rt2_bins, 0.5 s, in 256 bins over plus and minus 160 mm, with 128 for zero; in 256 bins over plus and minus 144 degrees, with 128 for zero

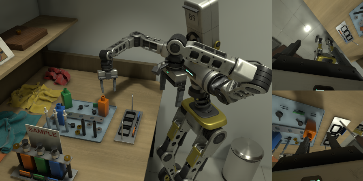R 453 -284 167, 4 26 -96, -99 14 0, 60. L 370 235 444, 0 0 -100, 0 -100 0, 110. Base. Camera 820 892 977, -35 -76 -55, -92 40 4

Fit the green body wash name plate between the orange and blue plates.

0 173 83 73 133 127 106 109 128 128 128 128 128 128 0 128 128 128
